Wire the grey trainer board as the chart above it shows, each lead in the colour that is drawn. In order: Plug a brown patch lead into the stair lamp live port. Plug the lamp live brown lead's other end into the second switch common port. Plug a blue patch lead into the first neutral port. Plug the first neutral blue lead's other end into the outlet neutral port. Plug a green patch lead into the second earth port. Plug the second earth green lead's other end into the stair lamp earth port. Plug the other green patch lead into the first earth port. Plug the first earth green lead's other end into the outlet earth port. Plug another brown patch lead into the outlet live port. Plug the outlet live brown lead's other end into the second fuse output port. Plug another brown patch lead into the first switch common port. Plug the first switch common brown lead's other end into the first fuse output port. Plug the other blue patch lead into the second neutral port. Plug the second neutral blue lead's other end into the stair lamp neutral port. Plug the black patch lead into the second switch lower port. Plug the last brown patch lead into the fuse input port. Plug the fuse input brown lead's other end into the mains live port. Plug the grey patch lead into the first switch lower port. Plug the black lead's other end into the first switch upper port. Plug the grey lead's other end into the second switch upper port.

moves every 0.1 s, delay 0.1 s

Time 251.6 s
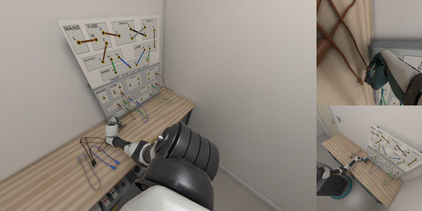C542 R420680390535572560413500550001t518533607i519555608m506543569r490540562l479540555e485623303 E433543

R501491499499498500500t500506496m500500497r500500497l500500498
R502483499498496500500
R505473500497491500500m500500497r500501497l500501498
R506465501497486500500
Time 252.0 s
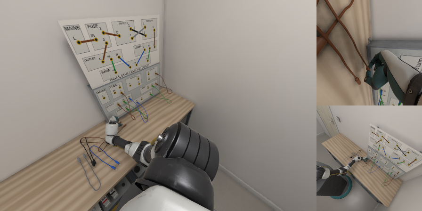C542 R420676390533573560412501547001t518533607i519555608m506543566r490540559l479540553e487624303 E433543

R505458501498481499500
R503455499499477499500m500501498r499501499l500501499
R501452499499475500500
R501451502498474500500t500507495i502490494r499502499
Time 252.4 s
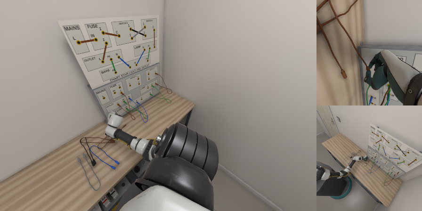C542 R421662390518574565403503523001t518533607i519555608m507544564r490541557l478541551e497626306 E433543

R501452506497475500500t500509494i502489493
R501453510497475499500t500511493i503487492m500501500
R503455511497476499500t501512492i503485490
R505457512497477498500t501513491i501484488
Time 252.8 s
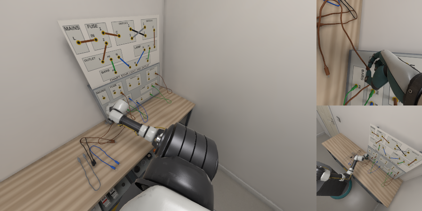C542 R420644393496576565401503490001t517534606i520555608m506545563r490543556l478541551e508621319 E433543

R508457512497477499500t502515490i504482486
R510458514497478499500t502516489
R514461515497479500500
R517464516498479500500
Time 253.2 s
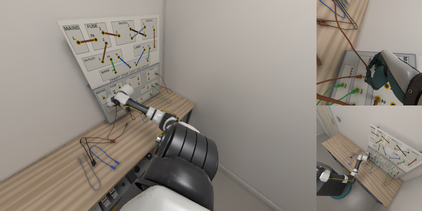C542 R422629397479578559408505462001t517534607i519555608m507545563r490543556l478541551e517608335 E433543

R523468517499479500500
R526472518500480501500
R528474521501481503500
R526476524502483505500t501514490i504484488
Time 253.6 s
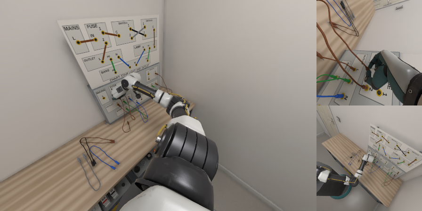C542 R430618404464578551421504438001t517534607i519555608m507545563r490543556l478541551e526590346 E433543

R518477527503488506500t501510493i503488492m500500499r500501499l500501499
R507481526503492507500t500505496i502491495
R497489519502495505500
R492496512501497503500t500505495
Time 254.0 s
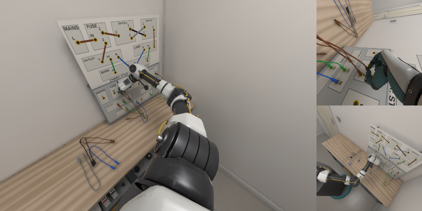C543 R435611414450573547431501427001t517534607i519555608m507545562r490543555l478542550e526580350 E433543

R493499505
hold
hold
hold
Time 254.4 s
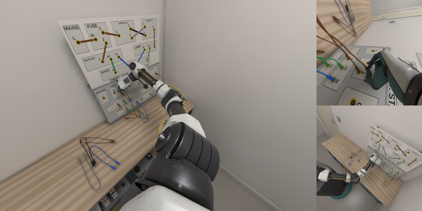C543 R434611417449572547433500426001t517534606i520555608m507545562r490543555l478542550e520582350 E433543

hold
hold
Rt501507498i500494497m500500501l500499501
Rt501507498i500494498
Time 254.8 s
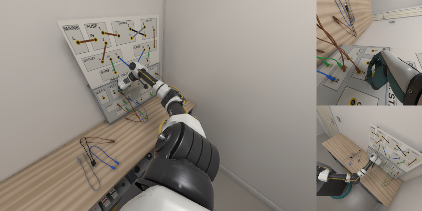C543 R434611417449572547433500426000t517537603i520548605m507545562r490543555l478542550e520582350 E433543

Rt501510497i500493497
R501498497500498500500t502511495l501500500
R504499492500492501500t502513494i500491494
R504499490500490501500t503516491i502488491
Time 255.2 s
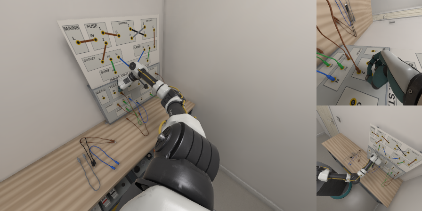C543 R434611416448572546434500425000t517539605i521548606m507545563r490543555l478542551e520582350 E433543

R504499492500493500500t503513493i502490493m500500498r500501499l500501499
Rt502508496i501494496m500501497r500501498l500501498
Rt502503499i501499499
Rt501500500i500502500m500500499r500500499l501500500
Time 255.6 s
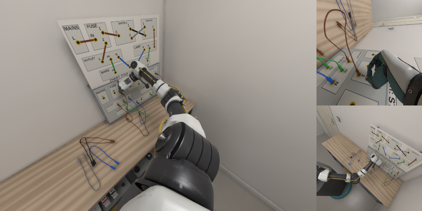C543 R435611414444572542440500420000t516539605i520548607m507546561r490544554l478543549e520582350 E433543

Rm500499503r500499503l501499502
Rm500498505r500498504l501498504
Rm500499506r500498505l501498504
Rt501504498i501496498m500499505r500499504l501499503
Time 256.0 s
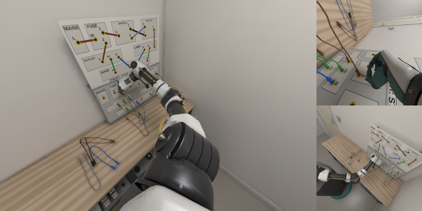C543 R435611414444572542440500420000t517538606i520551607m507545564r490542557l478541552e520582350 E433543

Rt502511493i502490493r500500502
Rt503517488i503485488m500500499r500500499l500501500
Rt502512492i502490492m500500497r500501497l500501498
Rt502507496i502494496
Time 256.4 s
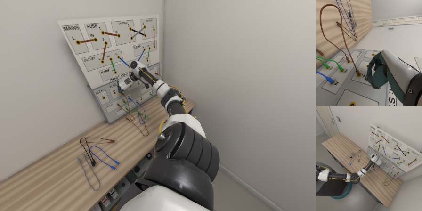C543 R435611414444572542440500420000t517539605i520549606m507544566r490542559l478541554e520582350 E433543

Rt501502499i501498499m500500497r500501497l500501498
Rt501499500i501501501m500500497l500501498
Rt501499500m500501499r499500500l500500499
Ri500501500m500500502r500499502l501499502
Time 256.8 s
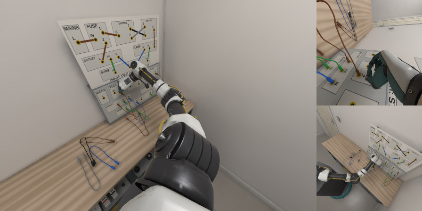C543 R435611414444572542440500420000t517538605i520550607m507544563r490543556l478542551e520582350 E433543

Rm500500504r500499503
Rt501508496i500493495m500499504r500499503l501499503
Rt502514491i503487491m500500502r500500501l500500501
Rt503516489i503486489m500500499r500501499l500500499
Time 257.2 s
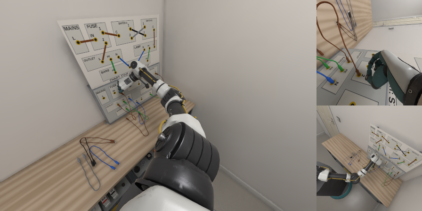C543 R435611414444572542440500420000t517539605i522550606m507544566r490542559l479541554e520582350 E433543

Rt502511493i501490493m500500497r500501497l500501498
Rt502509495i502493495m500500498r500500498
Rt501503497i501499498m500500501r500499501l500500501
Rt501494501i500510501r500498504
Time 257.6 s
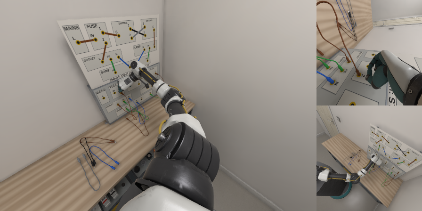C543 R435611414444572542440500420000t517539605i520549606m507544564r490542557l478542552e520582350 E433543

Rt500487502i498518502m500499506r500498508l500499504
Rt500487504i498517503m500500506r500499506l500499503
Rt500491501m500500506r500500504
R502497497t500497500i499503500m500500505r500500502l500500502
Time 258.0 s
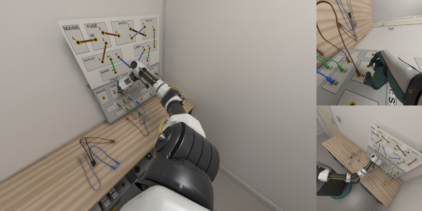C543 R435611414444572542440500420012t517528607i518566608m507543571r490540564l478540556e520582350 E433543

R507491492t500500499i499500500
R513486486498501498500i500499500
R513486480494505494500t500501500l501499503
R508491477490510490500i500499500
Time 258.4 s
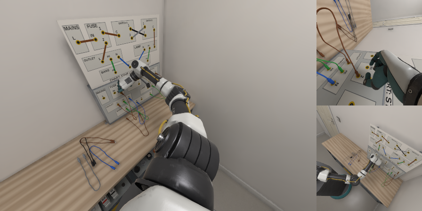C543 R438608411446573541439500421013t517527606i518567608m507543575r490540566l478540557e525579351 E433543

R500497478488515488500
R496501482487519487500t500501500i499499499
R494504483486522487500i500499500
R495504483487523487500
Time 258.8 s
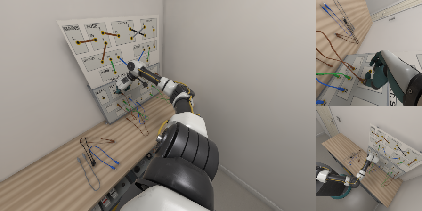C542 R439608404466586537424499434012t517528606i517566608m507543575r490540566l479539560e529577351 E433543

R496504481488523487500
R497504481489523488500
R498503482490521490500
R499502485493517493500
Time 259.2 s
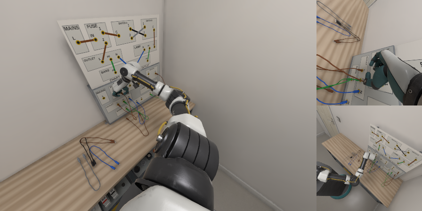C542 R438611397491595529409504459012t517528606i518566608m507543575r490540566l479539560e525583349 E433543

R499500490496510496500
R500500495
hold
hold
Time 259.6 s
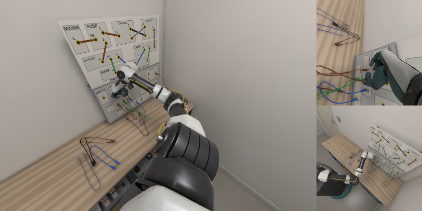C542 R438612394499597525405507470012t517528606i518566608m507543575r490540566l479539560e523586348 E433543

R500498499500500500500
R500498499
B498495495
B494488487
B490479478
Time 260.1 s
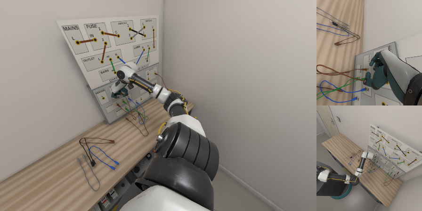C542 R439612395500597525405507470012t517528606i518566608m507543575r490540566l479539560e523586349 E433543

B486473472
B485470469
B485471469
B487475473
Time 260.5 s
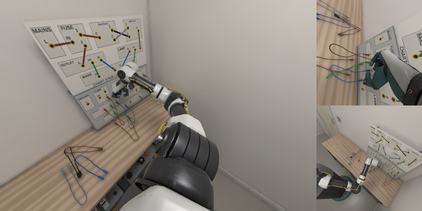C543 R439612395499597525405507471012t517528606i518566608m507543575r490540566l479539560e521585347 E433543

B490481479
B495490489
hold
hold
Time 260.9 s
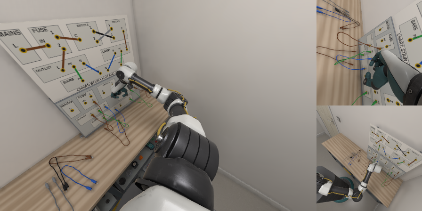C543 R437611393499597525405506470012t517528606i518566608m507543575r490540566l479539560e521586347 E433543

hold
hold
hold
hold
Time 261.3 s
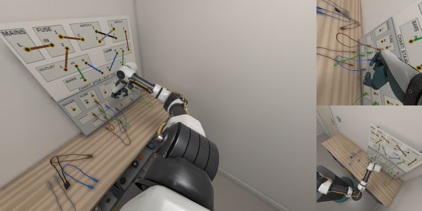C542 R438612395499597525405507470012t517528606i518566608m507543575r490540566l479539560e524586349 E433543

hold
hold
hold
hold
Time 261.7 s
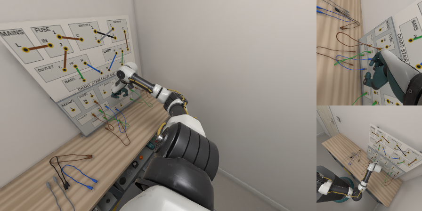C543 R438612394499597525405507470012t517528606i518566608m507543575r490540566l479539560e523586348 E433543

hold
E503500
E519500
E541500
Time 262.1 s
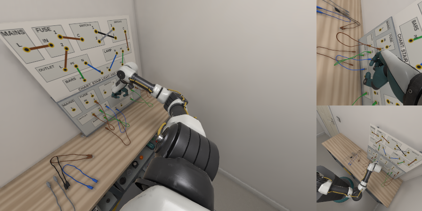C542 R439612395499597525405507471012t517528606i518566608m507543575r490540566l479539560e524586348 E433543

E557500
E552500
hold
hold
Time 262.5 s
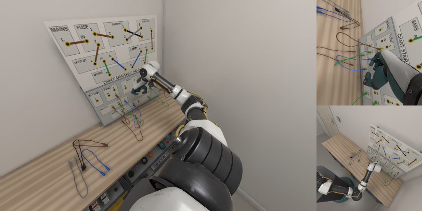C542 R473612404504597524401507491012t517528606i518566608m507543575r490540566l479539560e547586342 E445543

hold
hold
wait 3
R497507494499505500500t500501500i500498499
R494518488497511499500t501506498i501494497m500500498r500500498l500500498
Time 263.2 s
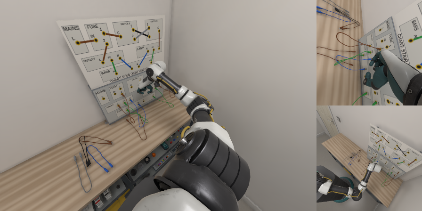C542 R479612405505597524400507494012t517528606i518566608m507543575r490540566l479539560e550586340 E447543

R491532480495518500500t500502499i500497499m500500499r499500500l500500499
R489540474494524501500t501507498i501493498m500500497r500501498l500500498
R489547468494528502500t500500501i500500501m499500501r500500501l500500501
R490549465494530504500t501504499i501495499m500500498r500501498l500500499
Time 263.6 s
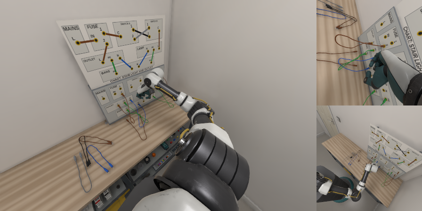C542 R477622399509598517401507514005t517532605i518561606m507543573r490540565l479539558e552592336 E447543

R492549464495530505500t500497502i499504502m500500502r500500502l500500501
R495548463495530507500r500500501
R497547462495529508500
R499546462495529509500
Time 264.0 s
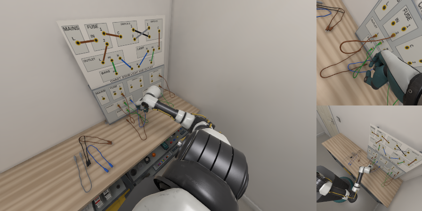C542 R474641386508599506414504550005t518532606i518562607m507543574r490540566l478539559e554607324 E447543

R501545461495529509500
R503543461495529510500
R503541461495529510500
R503538463495528509500
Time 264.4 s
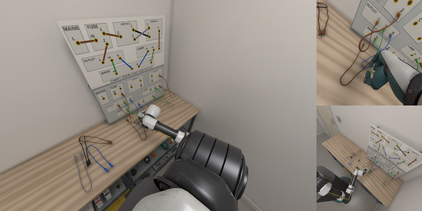C542 R474659371496600498438499579007t518531607i518563608m507543574r490540566l478539559e554621304 E447543

R503535466495526508500
R503531472495522507500
R502530479497516506500
R500526488499510504500
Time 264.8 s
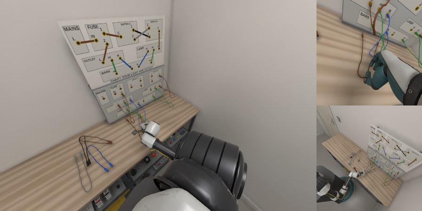C542 R475673359484599495468500595007t518531607i518563608m507543574r490540566l478539559e551629284 E447543

R500517494500505502500
R499507498500502500500
hold
hold
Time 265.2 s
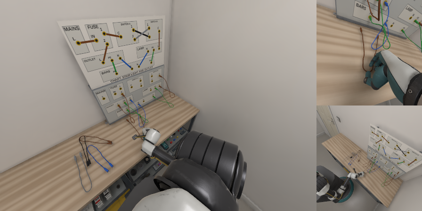C542 R475680355479598496477500597007t518531607i518563608m507543574r490540566l478539559e549631278 E447543

hold
hold
hold
R499499501
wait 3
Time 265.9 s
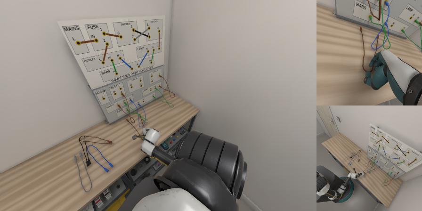C542 R475680356480598496477500597007t518531607i518563608m507543574r490540566l478539559e548631278 E447543

R498506499500501500500
R498513499
R498516499
R499512500500500500500t500505500i501495500
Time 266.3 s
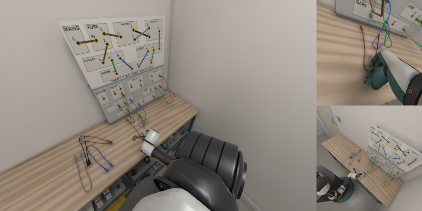C542 R474683356480598496478500598007t518531607i518563608m507543574r490540566l478539559e547631277 E447543

R499507500
R500504499i501495500
Ri501495500
Ri500495500
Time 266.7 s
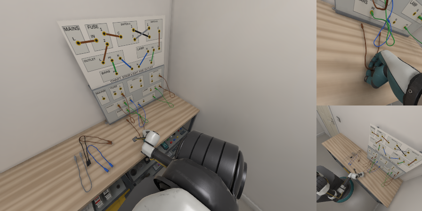C542 R474686356479598496478500598000t518536606i519558608m507543574r490540566l478539559e546631277 E447543

Rt499501500i500495500
Rt499502500i500495500
R499500500t500503500i501495499
Ri501495499
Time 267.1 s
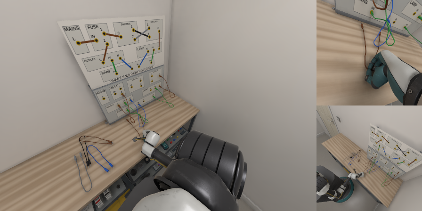C542 R474686356480598496478500598000t517537606i519552608m507543574r490540566l478539559e546631277 E447543

Rt500504500
Ri501496498
Rt500502499i500497498
Rt501506497i501493496m500500498r500500498l501500498
Rt501509494i502490493m500500497r500500497
R505499495m500500497l501501497
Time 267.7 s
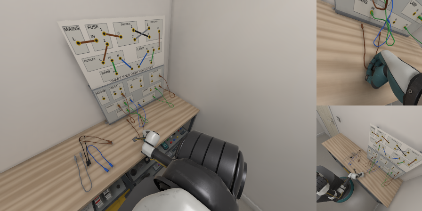C542 R474686356480598496478500598000t518538606i519551608m507543573r490540565l479539558e546631277 E447543

R515497486m500500497r500500497
R525495479m500500497r500500497l501500498
R528494478t501508496i502492495m500500497l500500498
R529495482500501500500t500505497i501494496m500500497r500500497l500500498
